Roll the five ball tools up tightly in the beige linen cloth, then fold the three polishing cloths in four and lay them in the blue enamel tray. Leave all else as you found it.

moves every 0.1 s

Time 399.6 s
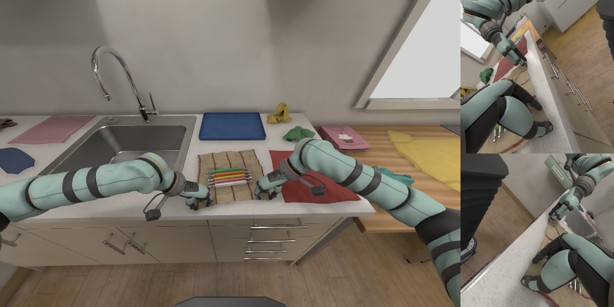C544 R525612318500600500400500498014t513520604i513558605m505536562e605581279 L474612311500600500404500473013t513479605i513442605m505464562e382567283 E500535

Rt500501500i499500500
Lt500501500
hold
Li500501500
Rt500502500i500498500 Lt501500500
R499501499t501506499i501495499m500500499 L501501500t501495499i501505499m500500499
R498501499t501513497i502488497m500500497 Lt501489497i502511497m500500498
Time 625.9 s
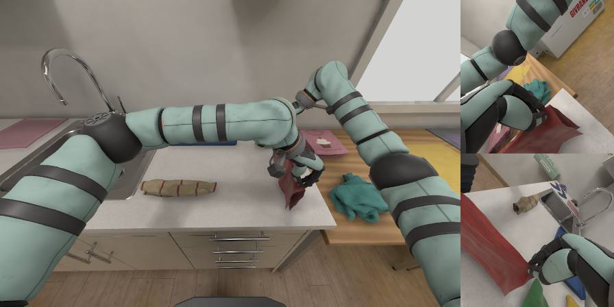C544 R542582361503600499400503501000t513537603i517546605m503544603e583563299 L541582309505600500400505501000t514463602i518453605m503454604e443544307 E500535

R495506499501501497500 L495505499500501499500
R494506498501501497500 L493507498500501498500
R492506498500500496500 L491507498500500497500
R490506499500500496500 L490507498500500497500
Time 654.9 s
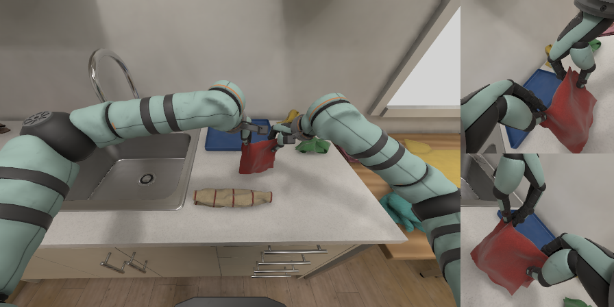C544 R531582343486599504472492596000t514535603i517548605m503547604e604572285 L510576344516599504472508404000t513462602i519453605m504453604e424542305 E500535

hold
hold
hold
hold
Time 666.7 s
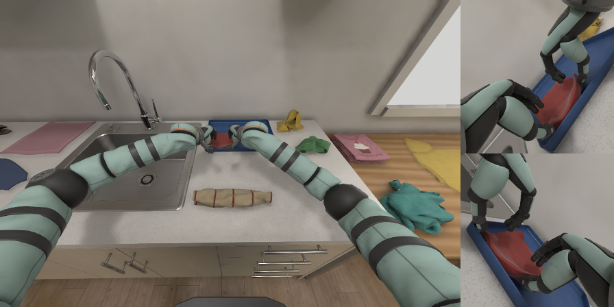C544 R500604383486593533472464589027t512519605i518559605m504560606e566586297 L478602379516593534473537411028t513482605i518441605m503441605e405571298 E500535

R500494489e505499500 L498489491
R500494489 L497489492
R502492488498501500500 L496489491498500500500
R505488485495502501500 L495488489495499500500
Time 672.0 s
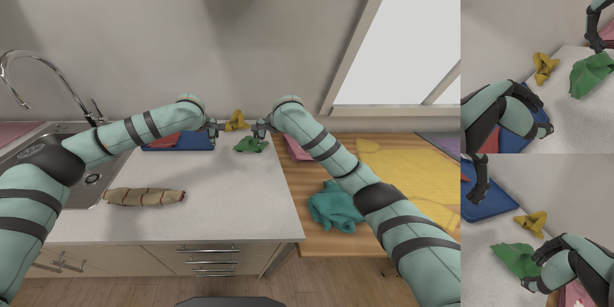C544 R523591366486599507494492600029t512519605i518560605m503560606e581581295 L482590367515599506491507401029t513481605i518440605m503440605e410557302 E500535

R521499501496504500500 L516499502497497501500
R521498501496504500500 L516499502497497501500
R521498502496503500500 L515499501497496500500
R520498501497503499500 L514499501497496500500
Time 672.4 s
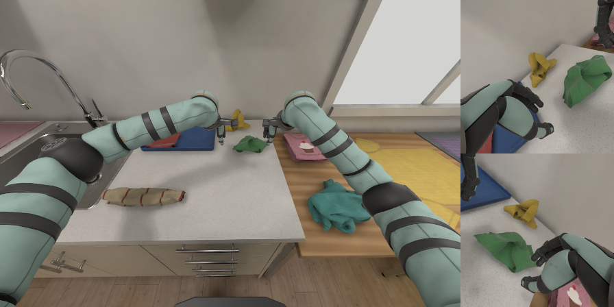C544 R532591367486599502500498600029t512519605i518560605m503561606e585579293 L489591368514599501496502400029t513481605i518440605m503440605e418556305 E500535

R512498500498502499500 L509499500
R504498499499501500500
hold
hold
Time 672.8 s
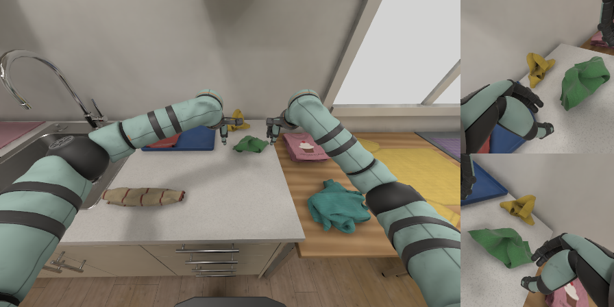C544 R536591367486599500502500600029t512519605i518560605m503561606e586579293 L492591368513599500498500400029t513481605i518440605m503440605e421556306 E500535

hold
R499498499
R494499500501496499500 L497498496500501499500t500501500
R485499502502489499500 L491496490502503499500
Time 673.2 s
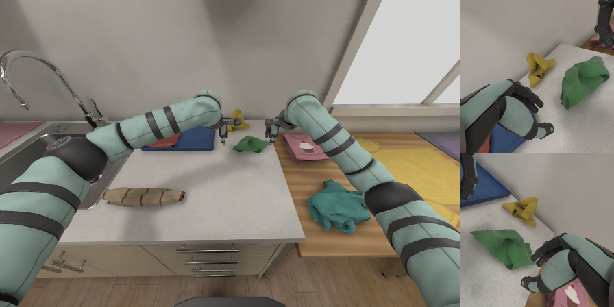C544 R535591367487599500499500600029t512519605i518560605m503561606e586579293 L491591368514599500498500400029t513482605i518440605m503440605e420556306 E500535

R478499503502485498500 L487495486503504500500i500499500m500499500
R476499502502484498500 L485495486502504500500
R477500502502483498500 L485495486502504499500
R477500503502483498500 L486495486503504499500
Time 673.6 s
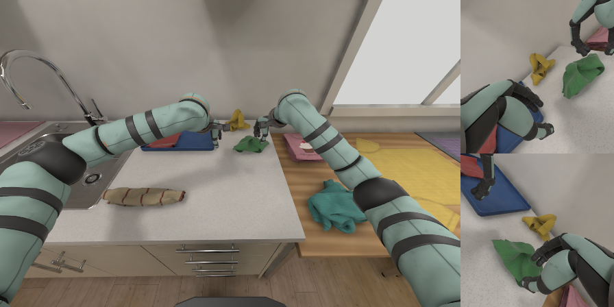C544 R525591369490599500475498597029t512519605i518560605m503561606e581579296 L485589362515599504492505400031t513482605i518439605m503439606e411556303 E500535

R477500503501483499500 L487495486503504500500t500501500
R477499503501483499500 L487495486502504500500
R480501502502485498500 L487495486502504500500i500499500m500499500
R484503501503486499500 L487495487503505500500
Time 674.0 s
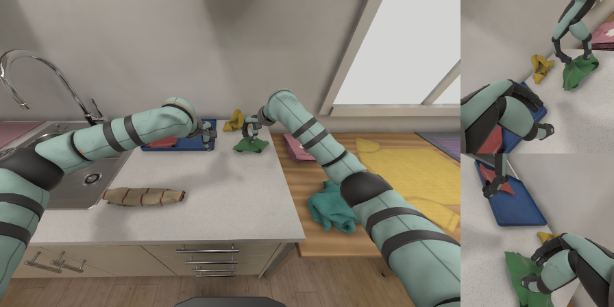C544 R514592371493600500448497586029t512519605i518560605m503561606e573577299 L479587356516598508484510402032t512483605i518438605m503438606e402556299 E500535

R487504501503486499500 L486495487503505500500t500501500
R488504501502486499500 L487495486502504499500
R487504501502486499500 L487496486502504499500m500499500
R487504501502486499500 L487495486502504500500
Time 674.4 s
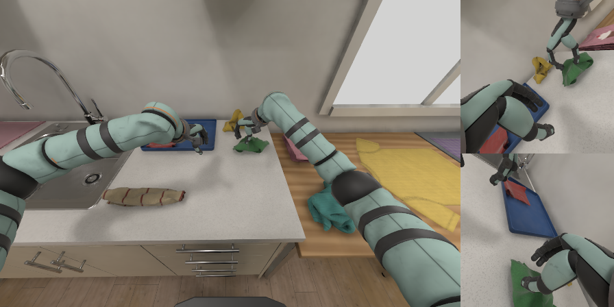C544 R509595373495600501431495572029t512519605i518560605m503561606e569577300 L473586350517598511478514404033t512483605i518438605m503437606e393556293 E500535

R487504501502486499500 L487495486502504500500t500501500i500499500
R488505501502486499500 L487495486503504500500
R491505500502490499500 L490496489502503500500
R496505499
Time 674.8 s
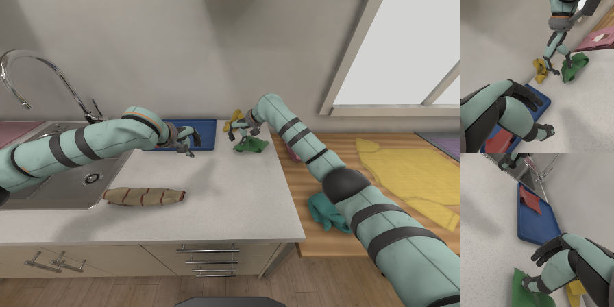C544 R504598374496600503419495559029t512519605i518560605m503561606e563576301 L468584346518597513473518405035t512484605i518437605m503437606e386556288 E500535

R500507499500499500500
R501507499
R501507499
R501507498
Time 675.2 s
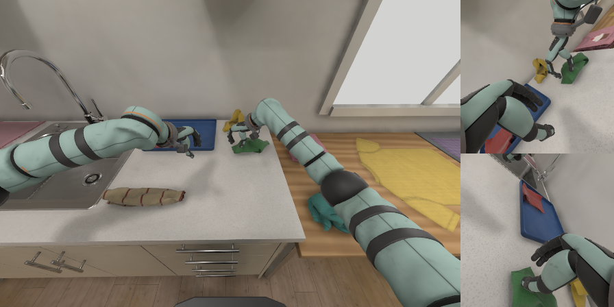C544 R504602374496600503419495558029t512519605i518560605m503561606e563578301 L468585346518598513473517405035t512484605i518437605m503437606e386556288 E500535

R501507498
R501507499
R501507499
R501506498
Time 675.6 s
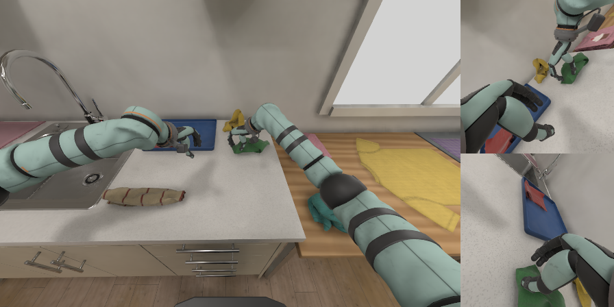C544 R504606374496600503419495559029t512519605i518560605m503561606e563580300 L468585346518598513473517405035t512484605i518437605m503437606e386556288 E500535

R500504498
R500501499
R501499499
hold
Rt501503500i500499500m500499500
Rt501507499i500496499m500497499
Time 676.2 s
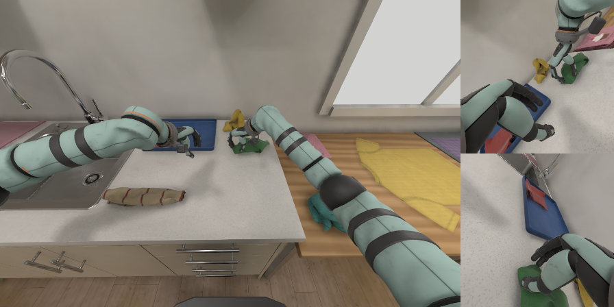C544 R504607374496600503419495559029t512519605i518560605m503561606e562581300 L468585346518598513473517405035t512484605i518437605m503437606e386556288 E500535

Rt500503500i500496500m500496500
Rt500507498i500496499m500497499
Rt500499500i500500501m500499500
Rt500503500i500499500m500499500
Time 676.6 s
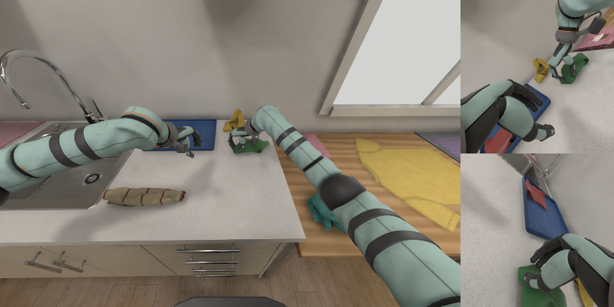C544 R504607374496600503419495559019t513524604i518557605m504557605e563581300 L468585346518598512473517405035t512484605i518437605m503437606e386556288 E500535

Rt501508498i500494499m500497499
Rt500499500i500499500m500499500
Rt500506498i500494498m500497499
Rt499496502i500501501m500499501
Rt500498501m500500501
Rt501507498i500495499m500498499
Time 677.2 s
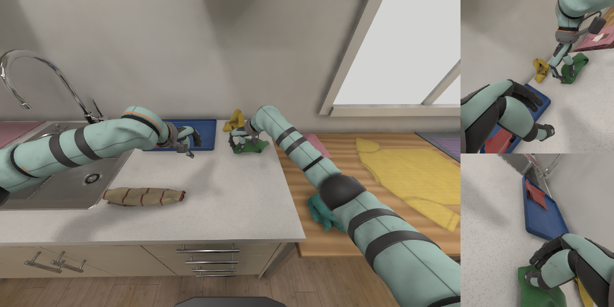C544 R504607374496600503419495559013t513527604i518552605m504554605e562581300 L468585346518598512473517405035t512484605i518437605m503437606e386556288 E500535

Rt500501500i500499500m500499500
Rt501508498i500495498m500497499
Rt499496502i500501501m500500501
Rt500499500
Rt500508497i500495498m500497499
